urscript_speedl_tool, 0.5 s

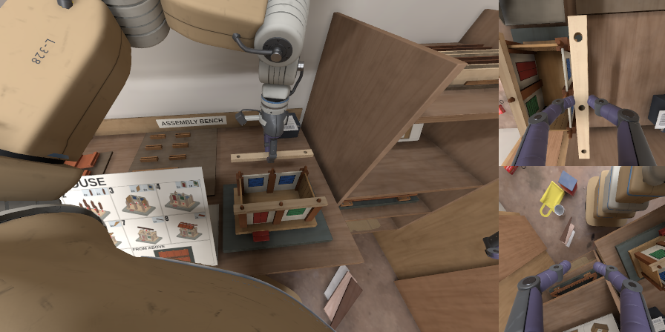R 383 263 47, -1 100 -1, -90 0 43, 34, tips 0 -25 146, 0 25 147. L 55 350 339, 0 100 0, -9 0 100, 15, tips 0 16 145, 0 -16 146. Base. Head 25 50. Camera 550, 0 77 64, 100 0 0

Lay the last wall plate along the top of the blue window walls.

speedl(in_tool([0.000, 0.000, 0.000, 0.00, 0.00, 0.00]), a=5) # right
rq_move(186) # right
set_thumb([0.000, 0.000, 0.000]) # right
set_index([0.000, 0.000, 0.000]) # right
speedl(in_tool([0.000, -0.044, 0.010, 0.02, -0.01, 0.00]), a=5) # left
rq_move(254) # left
set_thumb([0.000, 0.000, 0.000]) # left
set_index([0.000, 0.000, 0.000]) # left
set_base([0.000, 0.000, 0.000])
set_head([0.00, 0.00])
